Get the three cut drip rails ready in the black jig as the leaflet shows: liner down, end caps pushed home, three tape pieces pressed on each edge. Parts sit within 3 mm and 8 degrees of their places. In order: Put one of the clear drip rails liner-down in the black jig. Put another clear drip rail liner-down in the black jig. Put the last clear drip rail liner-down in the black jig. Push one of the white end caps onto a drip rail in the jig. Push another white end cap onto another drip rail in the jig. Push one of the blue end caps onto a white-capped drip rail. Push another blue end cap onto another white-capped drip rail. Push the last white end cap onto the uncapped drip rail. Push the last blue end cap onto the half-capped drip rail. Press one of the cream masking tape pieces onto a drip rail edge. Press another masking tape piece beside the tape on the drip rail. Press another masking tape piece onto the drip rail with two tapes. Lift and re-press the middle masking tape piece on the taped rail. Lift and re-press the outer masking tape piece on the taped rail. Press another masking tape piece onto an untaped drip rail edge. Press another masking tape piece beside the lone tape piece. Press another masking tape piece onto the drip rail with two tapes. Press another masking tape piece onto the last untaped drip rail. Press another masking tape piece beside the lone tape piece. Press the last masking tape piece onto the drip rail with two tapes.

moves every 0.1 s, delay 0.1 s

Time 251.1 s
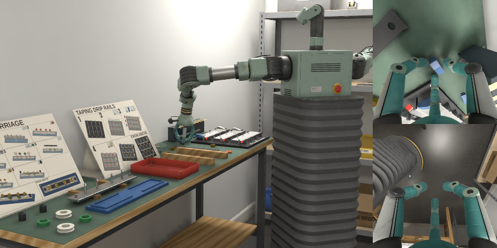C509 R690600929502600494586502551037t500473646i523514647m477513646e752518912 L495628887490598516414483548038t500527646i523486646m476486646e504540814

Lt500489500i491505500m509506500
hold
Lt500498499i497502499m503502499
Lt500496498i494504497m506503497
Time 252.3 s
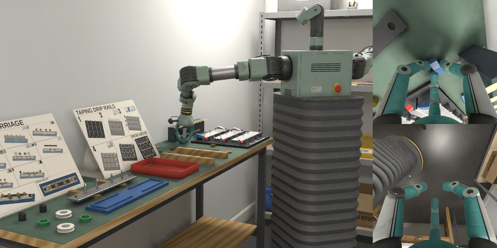C509 R690600929502600494586502551037t500473646i523514647m477513646e752518912 L495628887490598516414483548018t500519646i513491645m486491645e504540814

hold
hold
Li499505499m502505499
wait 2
L501495499
L501492499
L503484496
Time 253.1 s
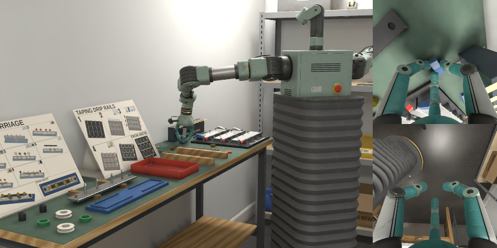C509 R690600929502600494586502551037t500473646i523514647m477513646e752518912 L496628887490598516414483548018t500519646i514491645m486491645e504540814

L506477492
L513468486t500493497i499504499m500505499
L521461481
L531457477499503500500
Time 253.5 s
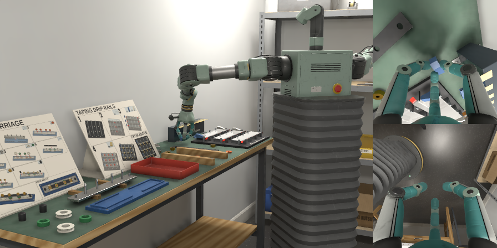C509 R690600929502600494586502551037t500473646i523514647m477513646e752518912 L497622885490598516414483548018t500519646i514491645m486491645e504537810

L538458475499509500500
L542466478498518500500
L542474483497528499500
L539485490495539499500
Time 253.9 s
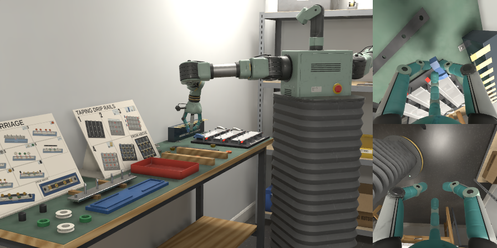C509 R690600929502600494586502551037t500473646i523514647m477513646e752518912 L507609878491598516418483555018t500519646i513491645m486491645e504533801

L535492495494547500500
L533498499495553500500
L532501500496556499500
L531502500497557499500i500504499
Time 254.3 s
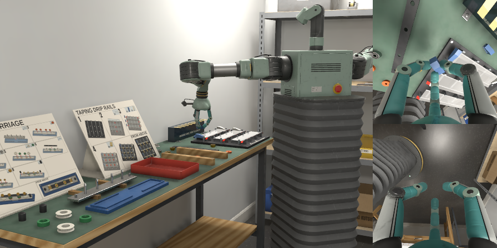C509 R690600929502600494586502551037t500473646i523514647m477513646e752518912 L519606876498599513452487587018t500519646i513491645m486491645e504533801

L531503500498557498500
L528505500499552498500e498500518
L525509500500546498500
L519515500500535498500
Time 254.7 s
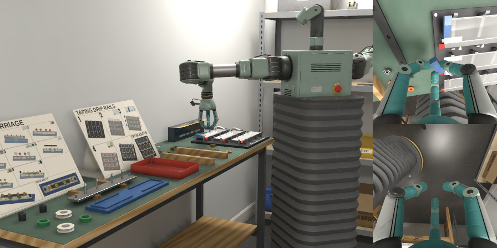C509 R690600929502600494586502551037t500473646i523514647m477513646e752518912 L529607876507599509512490599018t500519646i514491645m486491645e504534805

L513521500500525498500
L508525499500514499500
L504525499
L502521499
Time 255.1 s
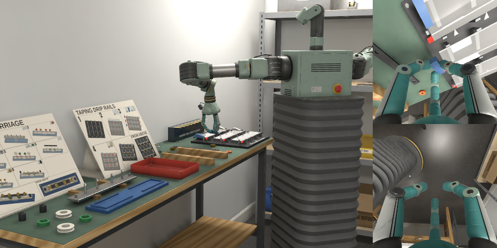C509 R690600929502600494586502551037t500473646i523514647m477513646e752518912 L534613876511599506544490589018t500519646i514491645m486491645e504535809

L501515499
hold
L501503499
hold
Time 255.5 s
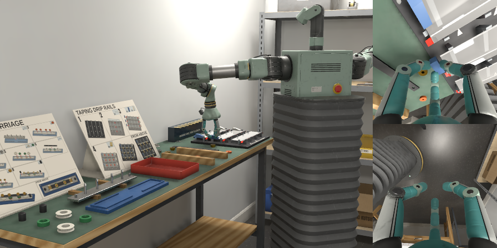C509 R690600929502600494586502551037t500473646i523514647m477513646e752518912 L535620876511599506545490589018t500519646i514491645m486491645e504536811

hold
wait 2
L501499500
L502500501499500500500
L503501503498500500500
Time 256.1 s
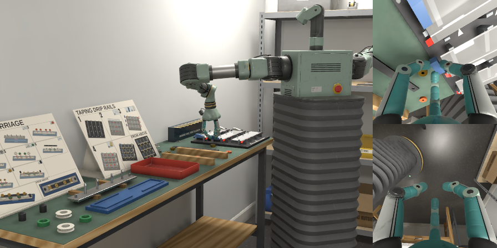C509 R690600929502600494586502551037t500473646i523514647m477513646e752518912 L535620876511599506545490589018t500519646i514491645m486491645e504537811

L504501504
L504500505498500500500
L504500505
L504499505
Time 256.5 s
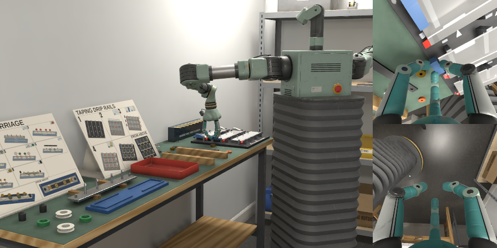C509 R690600929502600494586502551037t500473646i523514647m477513646e752518912 L536621877511599504545492589018t500519646i514491645m486491645e504537814

L504499505
L504499505
L504499505
L504499505
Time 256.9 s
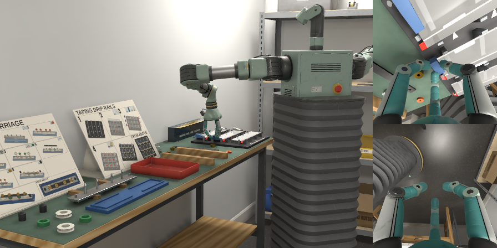C509 R690600929502600494586502551037t500473646i523514647m477513646e752518912 L537621879511599503545492589018t500519646i514491645m486491645e504538816

L504499505
L503499505
L503499504
hold
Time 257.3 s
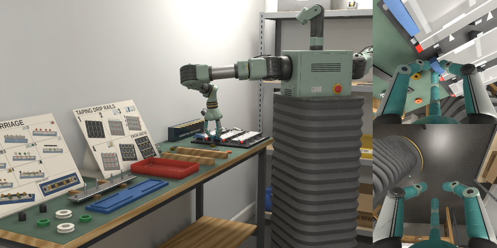C509 R690600929502600494586502551037t500473646i523514647m477513646e752518912 L538621881511599503545492589018t500519646i514491645m486491645e504538818

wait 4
L501498500t500495498i500504500m500504499
Lt500498499i500501500m500502500
Lt500501500i501500500m499500500
L501499499t500502500i502499500m498499500
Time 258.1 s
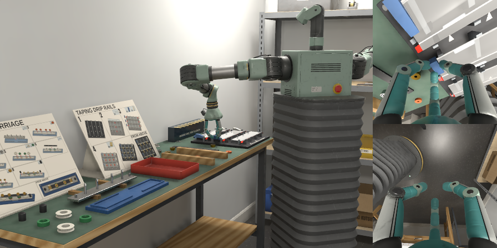C509 R690600929502600494586502551037t500473646i523514647m477513646e752518912 L538621881511599503545492589019t500519646i514491645m486490645e504538819

Lt500503500i503499500m497499500
L501499499
Lm497500500
hold
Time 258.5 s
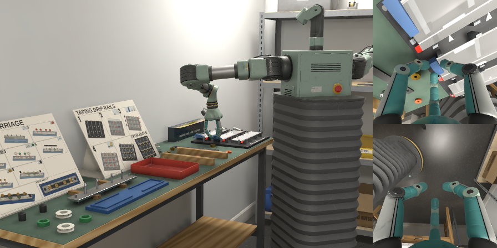C509 R690600929502600494586502551037t500473646i523514647m477513646e752518912 L538621881511599503545492589025t500522646i516489645m484488645e504538819

L501498499
L501496499
L501492499
L500485499
L499479499500502501500t500504501i505498501m496498501
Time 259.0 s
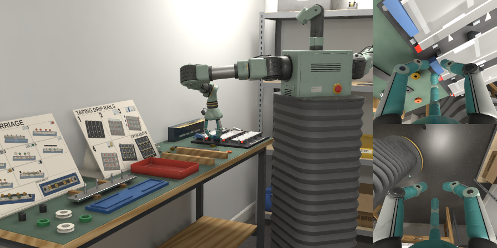C509 R690600929502600494586502551037t500473646i523514647m477513646e752518912 L538620881511599503545492589026t500522646i517489645m482489645e504538818

L493473497501506501500i506498501
L484470495501511502500t500504500m495498501
L469472491501520504500
L456476488501529505500
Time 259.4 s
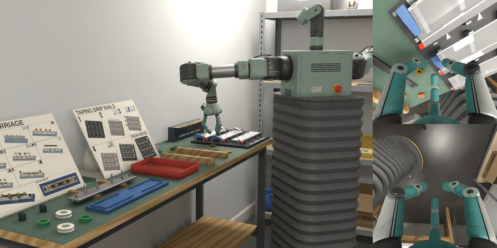C509 R690600929502600494586502551037t500473646i523514647m477513646e752518912 L536613881510599503550492586034t500526647i521487646m479487646e504535816

L442483484502538507500t500501500i501499500
L432489482502545508500
L425494480502550509500
L422495479501552510500
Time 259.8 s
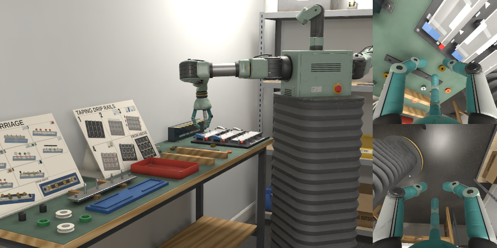C509 R690600929502600494586502551037t500473646i523514647m477513646e752518912 L519607877505600503578494562037t500527646i523487646m477487646e504532807

L422496479499552510500
L422496479498552510500
L426499481498548509500
L430502481498543509500
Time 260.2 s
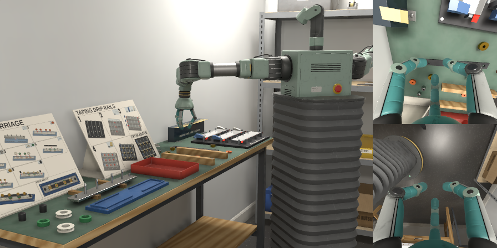C509 R690600929502600494586502551037t500473646i523514647m477513646e752518912 L493606871496600503599503510038t500527646i523486646m477487646e504532801

L438509483498534507500
L447515485498526506500
L459520488499516504500
L469521491500509503500
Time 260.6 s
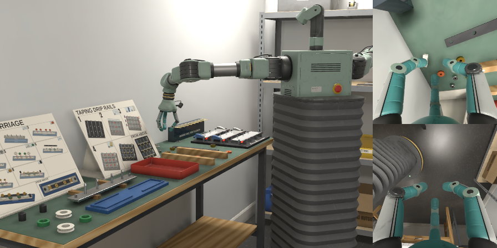C509 R690600929502600494586502551037t500473646i523514647m477513646e752518912 L471608865490599504594510469038t500527646i523486646m477487646e504532800

L479518494
L487513496e498501511
L493506497
hold
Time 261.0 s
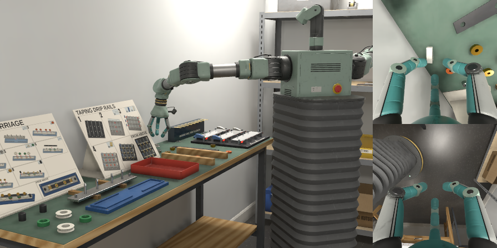C509 R690600929502600494586502551037t500473646i523514647m477513646e752518912 L463615863488599504591512461038t500527646i523486646m477487646e504534803

L500499499
hold
hold
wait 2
L498502501
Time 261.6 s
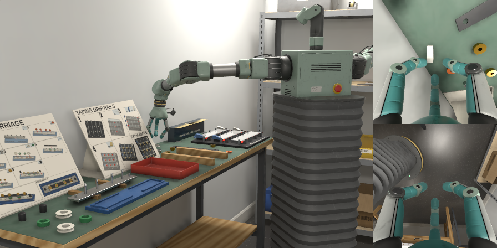C509 R690600929502600494586502551037t500473646i523514647m477513646e752518912 L462616863488599504591513462038t500527646i523486646m477487646e504533804

L495507503
L490514506
L489519507
L491521505
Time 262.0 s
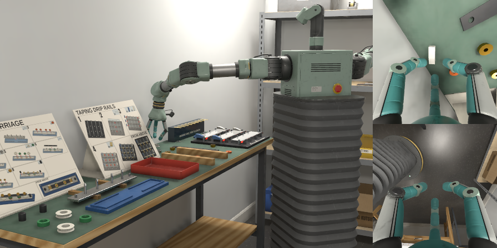C509 R690600929502600494586502551037t500473646i523514647m477513646e752518912 L459619864488599504591513462038t500527646i523486646m477487646e504534807

L495520503500500500500
L499516501
L501510499
L501505499
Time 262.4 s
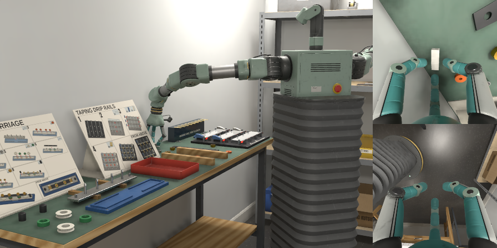C509 R690600929502600494586502551037t500473646i523514647m477513646e752518912 L457626866488599504591512462038t500527646i523486646m477487646e504537812

hold
hold
Lt500497500i497502500m503502500
Lt500489500i491506500m509505500
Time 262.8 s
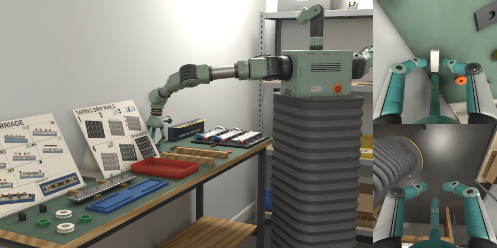C509 R690600929502600494586502551037t500473646i523514647m477513646e752518912 L457627866488599504592512462037t500527646i523486646m477487646e504538813

Lt500497499i497502499m504502499
Lt500499500i499501500m501501500
Lt500496500i496502500m504502500
Lt500497501i497502501m503502501
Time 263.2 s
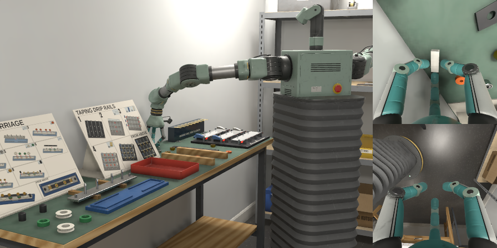C509 R690600929502600494586502551037t500473646i523514647m477513646e752518912 L457627866488599504591512462027t500522646i519489646m482489646e504538813

Lt500496500
Li498501499m502501499
Lt500495498i494504497m506504497
Lt500493497i491505496m508505496
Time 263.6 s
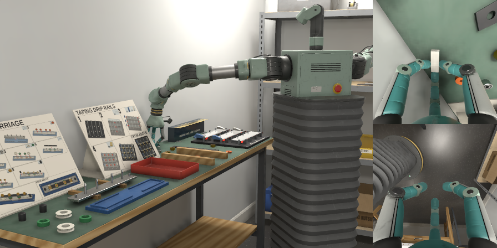C509 R690600929502600494586502551037t500473646i523514647m477513646e752518912 L457627866488599504592512462019t500518646i515491646m485491646e504538813

hold
Li493504497m506503497
Li494504497
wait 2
L502495500
L502491499
